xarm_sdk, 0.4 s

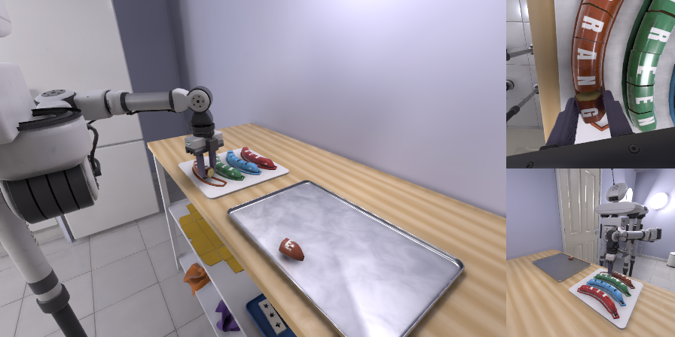R 577 204 43, 0 0 -100, 96 27 0, 32. Base. Camera 326 -458 379, 49 76 -43, 84 -55 -2
arm.set_servo_cartesian([576.6, 203.8, 43.2, -179.9, 0.1, 105.9])
arm.set_gripper_position(250)
base.move(0.0, 0.0, 0.0)

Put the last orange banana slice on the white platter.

arm.set_servo_cartesian([575.7, 205.3, 28.2, -179.9, 0.1, 105.7])
arm.set_gripper_position(343)
base.move(-0.2, -0.2, 0.0)
